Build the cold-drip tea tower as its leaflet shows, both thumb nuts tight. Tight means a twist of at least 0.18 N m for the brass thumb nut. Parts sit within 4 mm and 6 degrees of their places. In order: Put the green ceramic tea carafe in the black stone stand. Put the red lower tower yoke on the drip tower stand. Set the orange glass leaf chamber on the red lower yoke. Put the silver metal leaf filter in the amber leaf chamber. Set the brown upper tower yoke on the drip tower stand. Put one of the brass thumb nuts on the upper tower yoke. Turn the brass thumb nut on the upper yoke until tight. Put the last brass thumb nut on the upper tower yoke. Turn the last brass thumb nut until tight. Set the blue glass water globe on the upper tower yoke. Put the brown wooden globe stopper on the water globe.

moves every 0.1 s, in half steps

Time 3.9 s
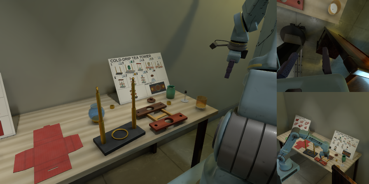C523 R598550423496599514550490586072e580461347

hold
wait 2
Re498506497
R500498500e495512494
Re495514494
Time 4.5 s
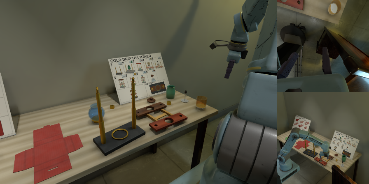C523 R598550423496599514550490586072e580462346

Re495516494
Re494518492
Re493522490
Re493524490
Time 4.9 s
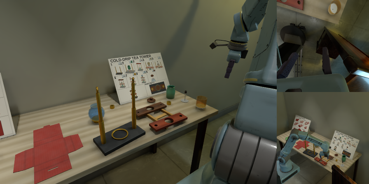C523 R598550423496599514550490586072e578466345

Re493528490
Re493530490
Re492532489
Re493534490
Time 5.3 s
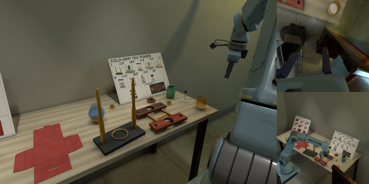C523 R598550423496599514550490586072e577473342

Re493534490
Re494534492
Re493534493
Re493534493
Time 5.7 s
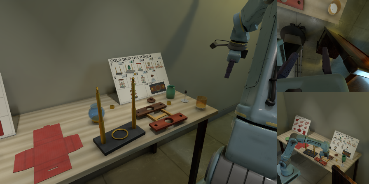C523 R598550423496599514550490586072e575480341

Re495536494
R500500500e495538494
Re495538496
Re495538496
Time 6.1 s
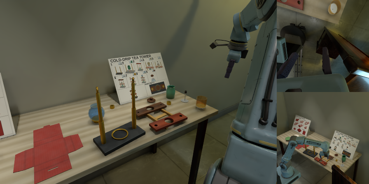C523 R598550423496599514550490586072e574488339

Re496538498
Re498538497
Re499538498
R500502500e497540500
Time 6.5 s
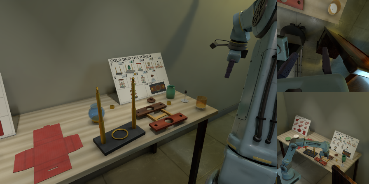C523 R598550423496599514550490586072e573497339

Re498542501
Re498536501
Re498526501
Re501520502
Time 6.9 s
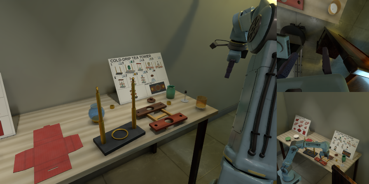C523 R598550423496599514550490586072e573504339

R500502500e501518502
Re500514500
hold
hold
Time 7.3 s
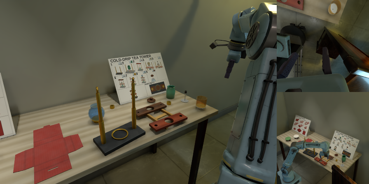C523 R598550423496599514550490586072e573507339

hold
R498502501
R494504512501504502500
R486508528504510502500
R472516550508516504500
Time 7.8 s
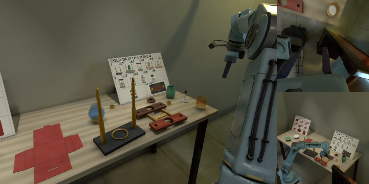C523 R597551426495599515553489584072e573508341

R460524571511522505500
R454530583512528506500
R452532587514530509500
R450536588515530511500
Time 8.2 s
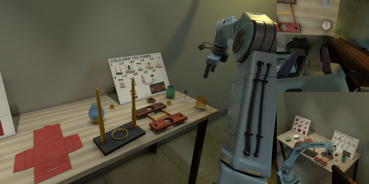C523 R587557443494597525569486571072e572512351

R450542588515532511500e493532552
R450546588514532512500e493534552
R452548587514530512500e490534554
R453552586515528514500
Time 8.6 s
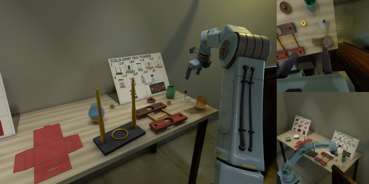C523 R576567462493593536585487551072e570520363

R454556583515528514500
R455558582515530514500
R456560579515528517500
R460560574515526517500
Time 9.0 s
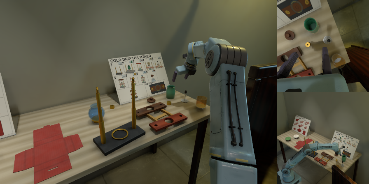C523 R566579480492588546595493530072e565529375

R465556565512522513500
R474538546508516511500
R485526531506510508500
R493510515
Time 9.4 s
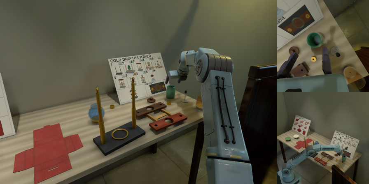C523 R560589491491584553599500517072e562536382

R498504504503502500500
hold
R500500500500500500500
hold
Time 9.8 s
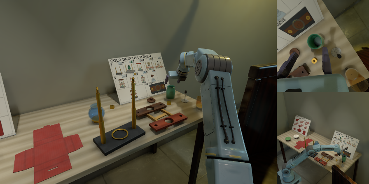C523 R559589491491584554599500516072e562537383

R502500499
R500500500
R500508503
R499518508
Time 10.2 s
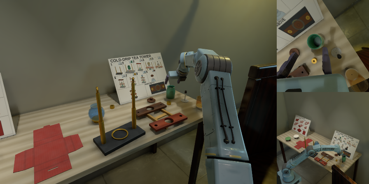C523 R560590492491584554599500516072e562537383

R497528517
R496536522
R495540524
R496534522
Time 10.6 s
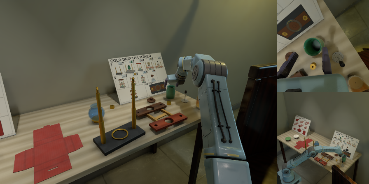C523 R559597496491584554599500516072e561543387

R497526517
R498520511500500500483
R495510506
R494502502
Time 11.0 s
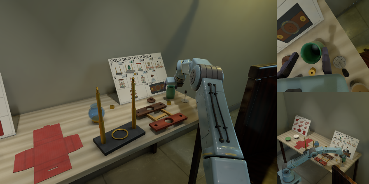C523 R558601499491584554599500516066e561547390

hold
R499500498
R499502498500500500460
R500500500500500500460
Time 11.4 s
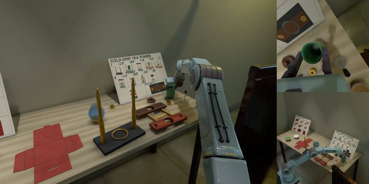C523 R558601498491584554599500516052e560547390

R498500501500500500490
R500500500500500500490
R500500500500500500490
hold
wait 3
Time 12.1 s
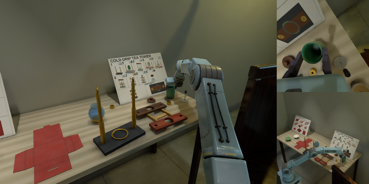C523 R557601498491584554599500516051e560547390

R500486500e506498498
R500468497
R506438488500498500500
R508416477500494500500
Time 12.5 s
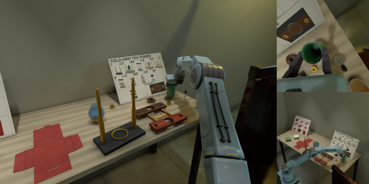C523 R558594497491584553599500517052e561545389

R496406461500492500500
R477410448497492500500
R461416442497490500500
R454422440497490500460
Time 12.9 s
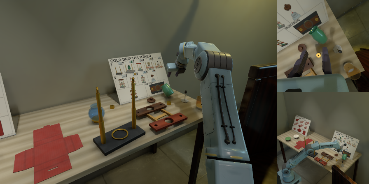C523 R554574487488584552597500524042e560531379

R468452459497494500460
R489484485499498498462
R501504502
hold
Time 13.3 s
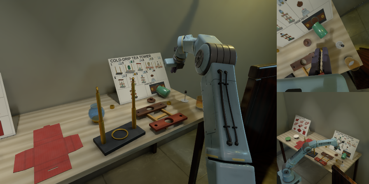C523 R550568482487585551597499526000e558526374

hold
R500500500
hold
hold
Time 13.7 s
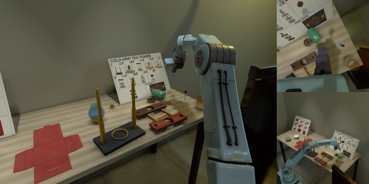C523 R550568482487585551597499526000e558526374

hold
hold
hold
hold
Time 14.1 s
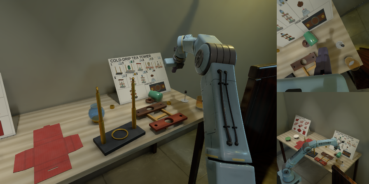C523 R550568482487585551597499526000e558526374

R495510504498494501540
R490524507497488502540
R484548512495480504540
R478566514494470505540
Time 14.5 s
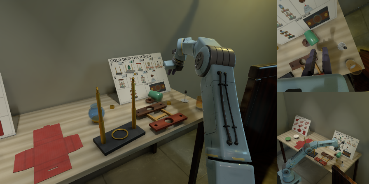C523 R547573483481586548594501535025e559530377

R475584516493464507540
R475590516494462509532
R478586514497462510500
R479576512498466511500
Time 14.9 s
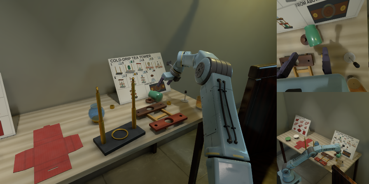C523 R542592486464586536580509560071e564542386

R484554509499476508500
R489536505499486506500
R494514502501494502500
R500504500
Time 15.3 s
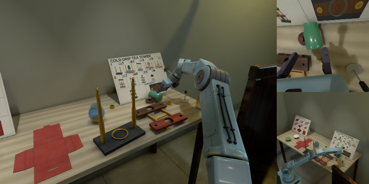C523 R540601488456584531571512569071e567549391

hold
hold
R495510504
R490522507
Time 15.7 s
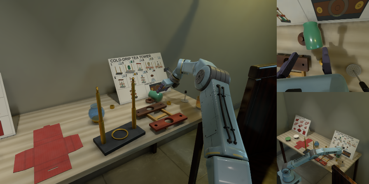C523 R539601488456584531571512569071e566550391

R487532512
R483534515
R481538514e496530518
R484534512
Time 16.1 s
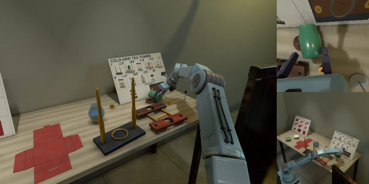C523 R535609491456584531571512569071e565555394

R487528509
R486520508500498500492
R490512503
R492504496
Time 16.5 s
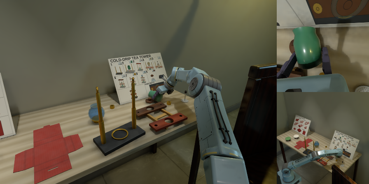C523 R533614492456584530571512570065e563559396

R496498495
hold
hold
R500500500500500500460
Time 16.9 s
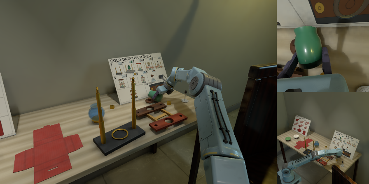C523 R532614492456584531571512570063e563558396

R500500500500500500460
R500500500500500500490
R500500500500500500490
R500500500500500500490
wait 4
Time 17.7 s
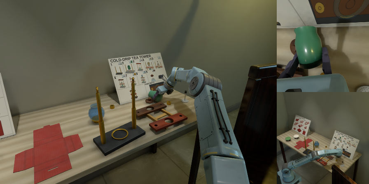C523 R532614492456584531571512570059e563558396

R503486498
R507470493
R521450478500504500500
R537440459500506497500
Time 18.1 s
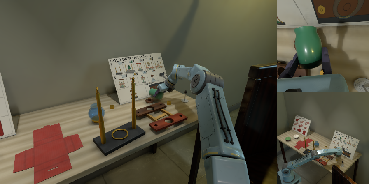C523 R534608490456584531572512569059e565553393

R552438442502508496500
R560450432502510496500
R566472425504512495500
R570494422504512495500e539430425
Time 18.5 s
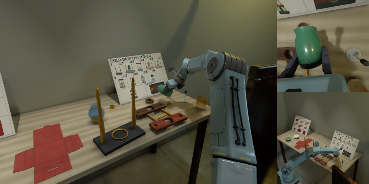C523 R547598475462585537577507563059e572533377

R569518425504512495500e540448432
R566532427504512495500e535460440
R560542432504512495500e531472451
R553544440502510496500e529482462
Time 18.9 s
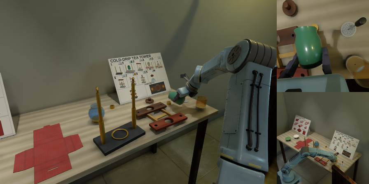C523 R562604459469585543583502556059e580524364

R538534457500508497500
R524520475
R510510490500502500500
R502504496
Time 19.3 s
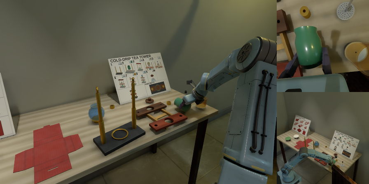C523 R568609453472585544585500553059e583522360

hold
hold
hold
R500504500
R500508500
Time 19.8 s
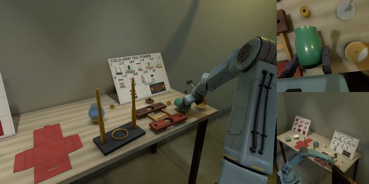C523 R568610452472585545585500553059e584523360

R500510500
R500510500
R500512500
R500512500
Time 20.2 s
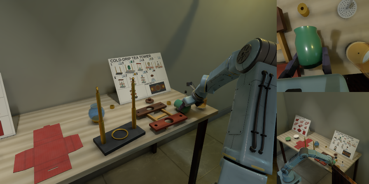C523 R568612452472585545585500552059e584524361

R500510500
R500510500
R500500500
hold
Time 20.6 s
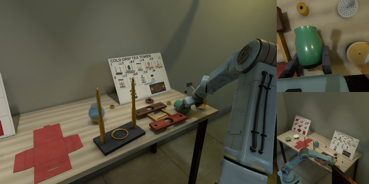C523 R568613453472585544585501553059e584524362

hold
hold
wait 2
R500500500500500500512
hold
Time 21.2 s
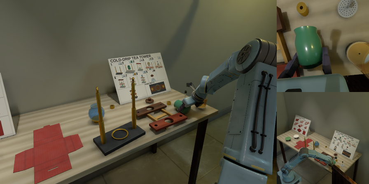C523 R568613453472585545585500552064e584524362

hold
hold
hold
hold
R504500502499500498500
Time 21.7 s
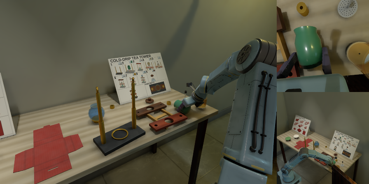C523 R568613453472585545585500552071e584524362

R506500505496500495500
R504500505494500495500
R502500503488500494500
R500502503480500490500
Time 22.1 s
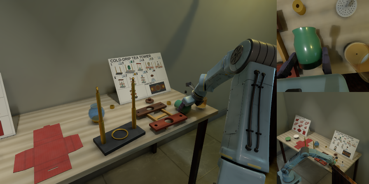C523 R569613453476589538585500553071e581524364

R496502505474500484500
R496502505470502482500
R498502504469502481500
R498502504468500479500
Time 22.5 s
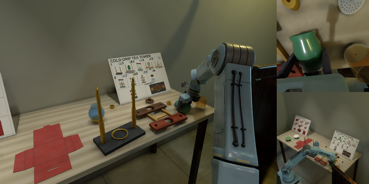C523 R568613454489598517585501552071e570527371

R498500504468500479500
R498502504469500481500
R498502501469500481500
R500502503469500481500
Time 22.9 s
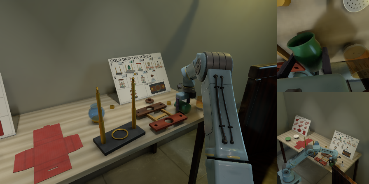C523 R568613455502600496585501552071e561534380

R498502504470500480500
R498502504469500481500
R497500502469500481500
R500500503469500481500
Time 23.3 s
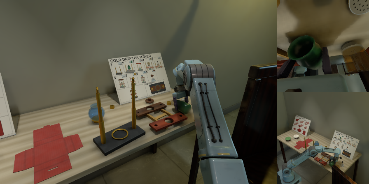C523 R568613456518594470585500553071e554546390

R498500501469500481500
R498502501474500484500
R497502502482500488500
hold
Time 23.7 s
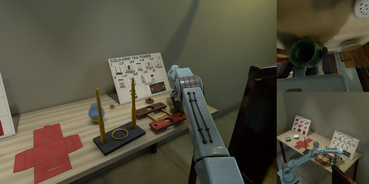C523 R567613456528585455585500553071e548560398

hold
hold
hold
R499500498500500500492
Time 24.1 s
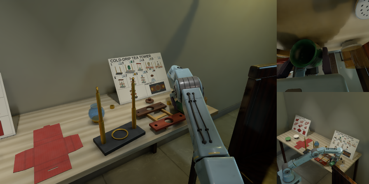C523 R567613456528585455585500553071e548561398

R499500498500500500460
R499500498500500500460
R502500499500500500460
R500500500500500500490
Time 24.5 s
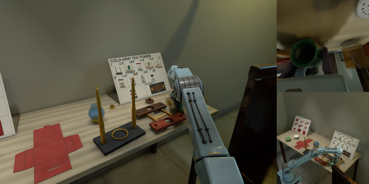C523 R567613456528585455585500553059e548561398

R500500500500500500490
R500500500500500500490
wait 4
R500486500501500502500
R500472500505500504500e512476489
R497468502519500513500e529442472
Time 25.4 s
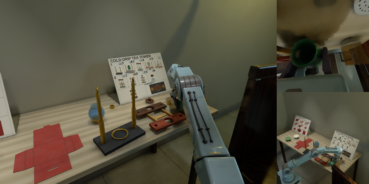C523 R567611456527586457585500553059e549558397

R493472507535498524500
R491474509544498530500
R490478510545498532500
R488484511545498532500
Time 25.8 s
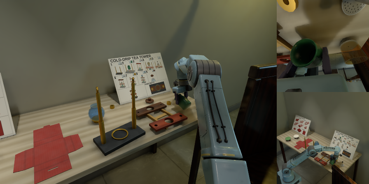C523 R566606457511597480584501554059e558540385

R487488509548500532500
R487488509549500534500
R490490510549498534500
R491496511549496534500e567468446
